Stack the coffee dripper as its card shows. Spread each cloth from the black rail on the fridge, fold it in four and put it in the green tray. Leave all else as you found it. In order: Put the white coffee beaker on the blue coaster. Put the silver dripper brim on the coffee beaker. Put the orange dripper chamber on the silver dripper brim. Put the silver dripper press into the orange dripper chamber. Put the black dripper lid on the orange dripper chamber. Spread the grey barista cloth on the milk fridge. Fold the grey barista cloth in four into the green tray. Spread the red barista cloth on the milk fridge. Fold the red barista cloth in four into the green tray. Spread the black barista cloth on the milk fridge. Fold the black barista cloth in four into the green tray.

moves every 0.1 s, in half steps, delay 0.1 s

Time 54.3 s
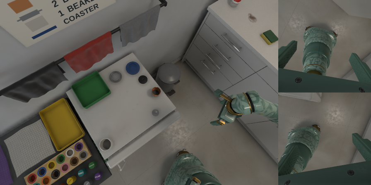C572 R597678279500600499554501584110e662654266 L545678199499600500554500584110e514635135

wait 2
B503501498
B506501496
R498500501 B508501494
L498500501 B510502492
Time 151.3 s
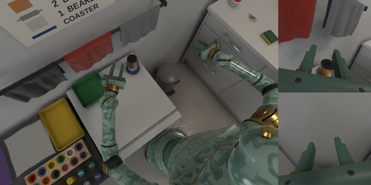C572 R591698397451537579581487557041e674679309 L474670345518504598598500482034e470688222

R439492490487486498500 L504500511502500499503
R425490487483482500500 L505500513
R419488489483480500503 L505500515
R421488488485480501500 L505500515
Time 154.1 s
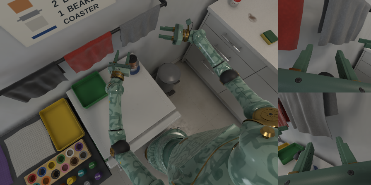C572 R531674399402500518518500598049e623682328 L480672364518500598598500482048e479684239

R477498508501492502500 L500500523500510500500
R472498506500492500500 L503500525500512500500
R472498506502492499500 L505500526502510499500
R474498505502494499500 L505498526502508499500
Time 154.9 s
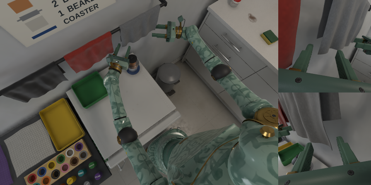C572 R519673402400500510510499600050e607672331 L482672375530499596596500470048e489674255

R492500501 L503500509
hold
hold
hold
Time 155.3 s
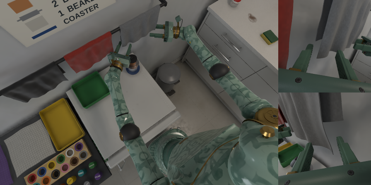C572 R518673402401500510510499599050e605671331 L482672377529499596596500471048e490673256

R502498499500500500485 L499498498500500500497
hold
L502498499500500500497
L502498499
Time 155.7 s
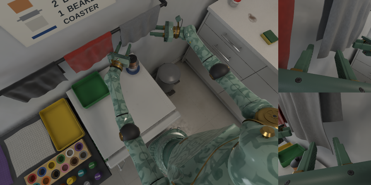C572 R518673402401500510510499599035e605671332 L482672377529499596596500471043e490673256

L502498499501500502497
hold
L499498498500500500497
hold
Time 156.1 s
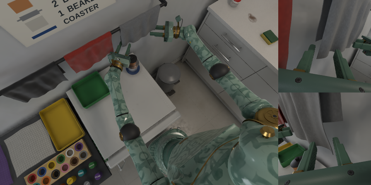C572 R518673402401500510510499599035e605671332 L482672377529500596596500471037e490673256

hold
R501500497500500500486 L502498499500500500497
hold
L502500499500500500497
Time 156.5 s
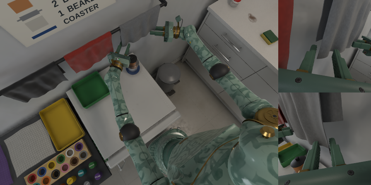C572 R518673402401500510510500599021e606672331 L483672377529500596596500471034e490673256

L499500498
L499498498500500500497
hold
L502498499500500500497
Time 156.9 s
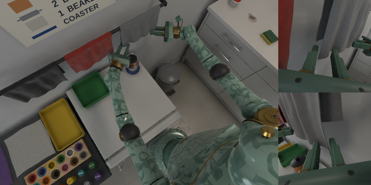C572 R518673402401500510510500599021e606672331 L482672377529500596596500471028e490673256

hold
L499498498500500500497
L499498498
L501500497500500500497
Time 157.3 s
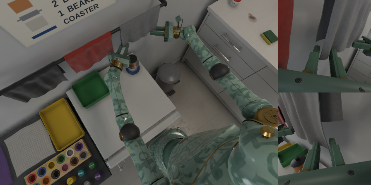C572 R518673402401500510510500599021e606672331 L482672377529500596596500471019e490673256

L502500499
hold
hold
hold
R499498498500500500480 L499498498500500500497
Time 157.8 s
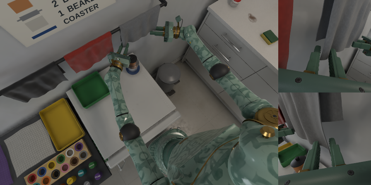C572 R518673402401500510510500599021e606672331 L482672377529500596596500471019e490673256

hold
L501498497500500500497
hold
L500498500500500500497
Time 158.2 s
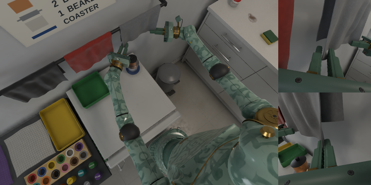C572 R518673402401500510510500599002e606672331 L482672377529500596596500471013e490673256

L500498500
L502498499502500499497
hold
L501500497500500500497
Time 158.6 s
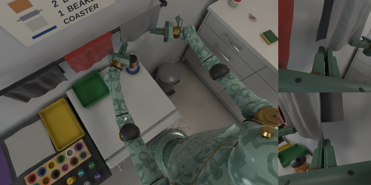C572 R518673402401500510510500599002e606672331 L483672377529499596596500471004e490673256

hold
L499498498
hold
hold
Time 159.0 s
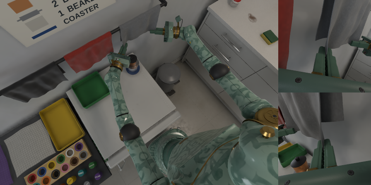C572 R518673402401500510510500599002e606672331 L482672377529499596596500471002e490673256

L500498500500500500506
hold
hold
hold
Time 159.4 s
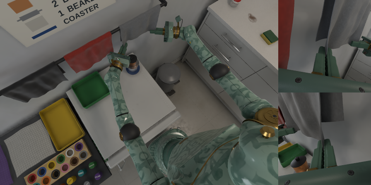C572 R518673402401500510510500599002e606672331 L482672377529499596596500471002e490673256

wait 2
R508492493 L503494490
R513486484 L512488481498498501500
R522478473499502498500 L521480469499496503500e460528455
R528472464 L525474459499496503500
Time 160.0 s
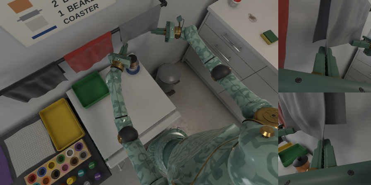C572 R521670398401501511511500599002e613677330 L485669373526501596596501474002e485677250

R531468457499502498500 L530472453498496501500
R531466457499502498500 L532472454497496499500
R532464459501502497500e572500499 L535468455498498501500e468506465
R528462460501502497500 L531464457498498501500
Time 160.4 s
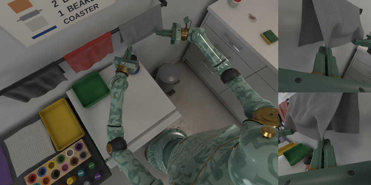C572 R527664389401503513513500599002e629680329 L491664364524503597597500476002e474678240

R527458463499502496500 L524458461496496499500
R524454468499504496500 L519454465494494502500
R520450474501504496500 L515450471494494502500
R519446476500504494500 L515448476494494500500
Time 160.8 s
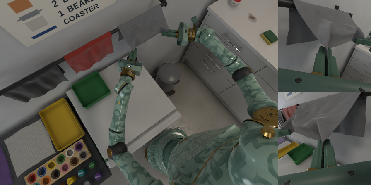C572 R532654382401506516516500599002e641675331 L496654356520507598598500480002e475682238

R517442477497504492500 L513444478494496500500
R516442479498504494500 L513442478494496502500
R517442481500504494500 L515444477494496502500
R517442481499504492500 L515444477492496501500
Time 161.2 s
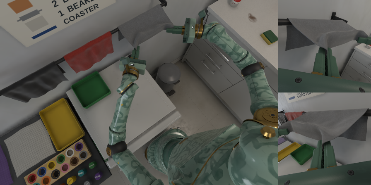C572 R536642377402511519519500598002e647665333 L500642351517511598599500483002e475678241

R518444479499506492500 L515444476492496501500
R517444477500506494500 L514446474494496502500
R518444474500504494500 L515448471494496502500
R519448472498504494500 L516450469492496501500
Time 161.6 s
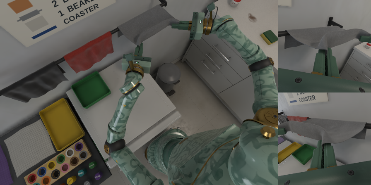C572 R539630372404517522522500598002e650656334 L503630346514516598599500486002e473671244

R520450467498504494500 L517450466492496501500
R522452467500502494500 L519452463494496502500
R523454464500502494500 L518456462494496502500
R521458463498502494500 L517460460494498500500
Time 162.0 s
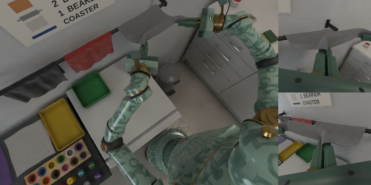C572 R544620364405521524524500597002e654649334 L507620338511521597599500489002e471662247

R514464463497502492500 L510466458492498501500
R506474464499502492500 L500476460492498503500
R495486463499502492500 L489488464492500501500
R485496465498500490500 L481498464490500502500
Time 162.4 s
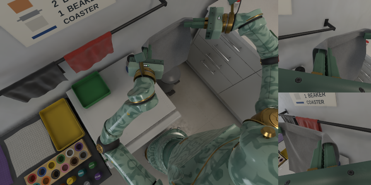C572 R545614356407527524525500597002e653644335 L508614330511526596599500489002e468656246

R473508467498500490500 L468510465488500502500e476494475
R464518471497500491500 L461518468490502502500
R457524471498498490500 L455526470490502502500
R458526473498498490500 L454526472488500502500
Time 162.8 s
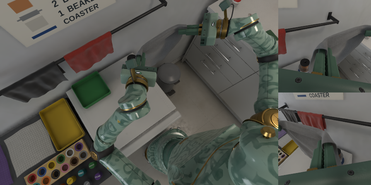C572 R537618348409534522524500597002e646642338 L501618323511534594599500488002e463656239

R464524477498498490500 L461524474490502502500
R472520481499498492500 L467520478492502501500
R479514484500500494500 L475516484494500500500
R485510488499500496500 L481512488496500501500
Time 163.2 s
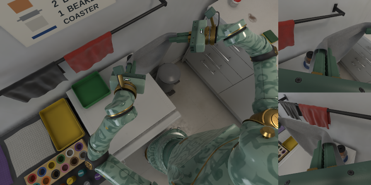C572 R530622344411540521523500597002e639641339 L493623318512539591599500487002e458657232

R494506496 L488506491496500501500
hold
hold
hold
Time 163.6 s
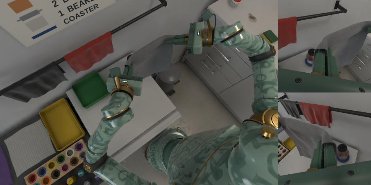C572 R529623343411540520522501597002e638641339 L492623317512541590599500486002e458657231

hold
hold
hold
hold
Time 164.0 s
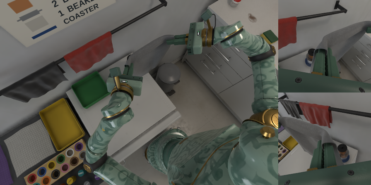C572 R529623343411540520522501597002e638641339 L492623317512541590599500486002e458657231

hold
hold
hold
hold
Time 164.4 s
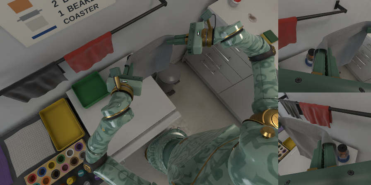C572 R529623343411540520522501597002e638641339 L492623317512541590599500486002e458657231

hold
hold
hold
hold
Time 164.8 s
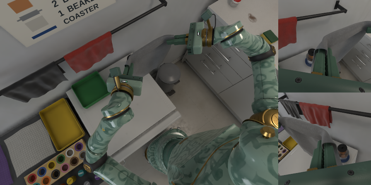C572 R529623343411540520522501597002e638641339 L492623317512541590599500486002e458657231

hold
hold
hold
hold
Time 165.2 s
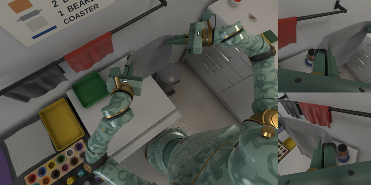C572 R529623343411540520522501597002e638641339 L492623317512541590599500486002e458657231

hold
hold
hold
hold
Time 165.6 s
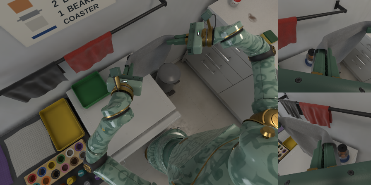C572 R529623343411540520522501597002e638641339 L492623317512541590599500486002e458657231

hold
hold
hold
hold
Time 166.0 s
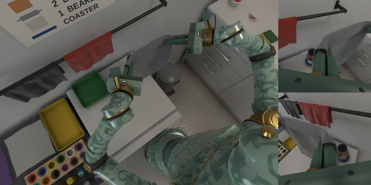C572 R529623343411540520522501597002e638641339 L492623317512541590599500486002e458657231

R496512501501500496500 L493512498
R489524500500500494500 L487524498496500501500
R483538500500500494500 L478538497494502502500e502524489
R478548499499500492500 L473548497492502501500
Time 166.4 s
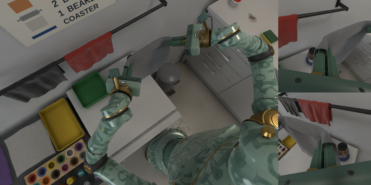C572 R527628343412543520522500598002e636643340 L490628317513543589599500485002e458660229

R477552500498498490500 L473552497490500502500
R477554500498498490500 L471554498490500502500
R477554500498498490500 L471554498490502502500
R477554500500498489500 L471554498491502503500
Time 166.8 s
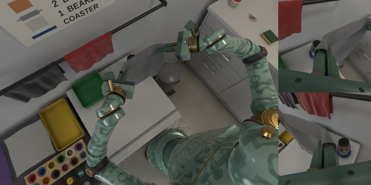C572 R521640343415549517520501598002e632647340 L484640317514549586599500484002e457666224

R477554500500500489500 L471554498492500503500
R477554500498500490500 L471554496492500501500
R476554498498498490500 L471556496490502502500
R476556498500498489500 L471556496490502502500e505522483
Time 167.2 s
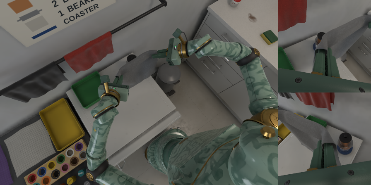C572 R515651342418555516519500598002e626650340 L478651317515555582598500483002e457670220

R478556499500498489500 L471554496491502503500
R478554499498498490500 L471554498491500503500
R478554499498500490500 L473556497491500503500
R478556499498500490500 L473556495491502503500
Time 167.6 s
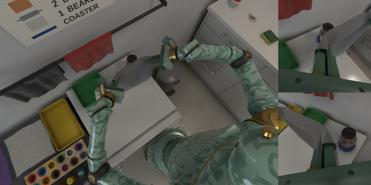C572 R509665342423562514518500598002e621654339 L472665316515561578598500481002e458675216

R484556497501496491500 L476554494490502502500
R490556497501496491500 L485556493490504502500
R497556497498496490500 L493556492492504503500
R502556495498494490500 L497558491492504503500e510524488
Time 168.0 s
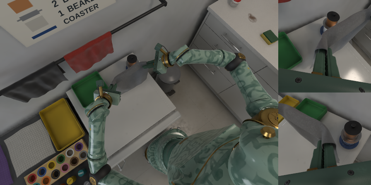C572 R507675341426566511515500599002e617659338 L470675315517566574598500478002e459678213

R508556493497496492500 L500554489492504501500e509522490
R509550490497498492500 L502546489491502499500e507516489
R511540490494502494500 L503538486492498496500
R511530490490506495500 L505532485491494493500
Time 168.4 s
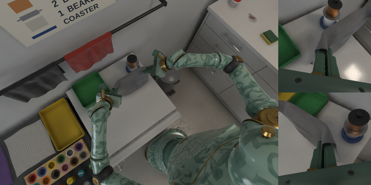C572 R508686339429570507513503599002e618663337 L471685313519569570597497477002e461682211

R513524489487508494500 L506526483490490491500
R513522489487512494500 L506520483491488488500
R512520487486514497500 L506518483491486486500
R514518486486514497500 L506518483491486486500
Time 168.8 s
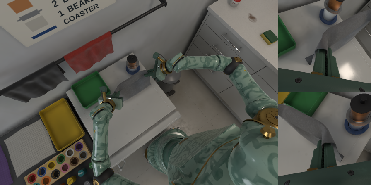C572 R510691336431572505523515596002e619665336 L473691310520572567598485487002e461683209

R515516488486512497500 L506518483491486488500
R513516489486512497500 L507516485491486488500
R512518487485514495500 L507516485491486488500
R512518487485514495500 L506518483491488486500
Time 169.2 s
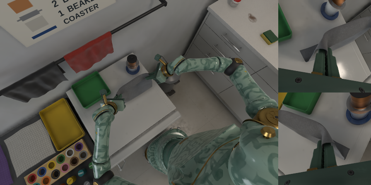C572 R512694333433574504531524592002e620666336 L475694307520574565597476497002e461684206

R512516487486514497500 L508518482491488486500
R514516486486514497500 L508516482491486488500
R514518486486514497500 L506518483491486488500
R512518487486514497500 L506518483491486486506
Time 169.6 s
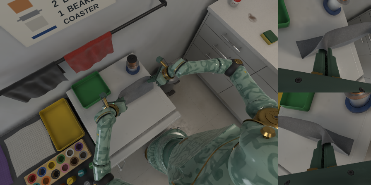C572 R515697330434576502541533585002e622668335 L477697304522575562594466507003e461685203

R513518489485512495500 L506516483491486486500
R515518488483512495500 L506516483491486488500
R515518488486514497500 L506518483491486488500
R514516486486514497500 L506518483491486486500
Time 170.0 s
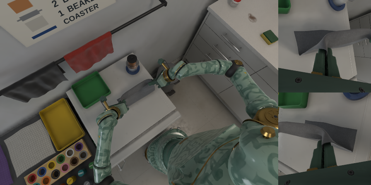C572 R517701327436577499549542576002e623670335 L479701301524576560589458519003e462686201

R512516487485514495500 L506516483491486486500
R513518489485514495500 L506518483490488489500
R512518487486514497500 L506518483491488488500e505508490
R514518486486514497500 L506516483491486488500
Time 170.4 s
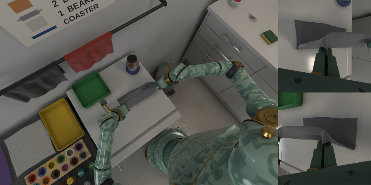C572 R519705323438578496558550564002e625671334 L482705297527578557580449531003e462687198

R514516486486514497500 L508516482491486488500
R513516489486514497500 L508516482491486486500
R514518486485514495500 L508518482491488486500
R515520484485512495500 L510520479490490489500
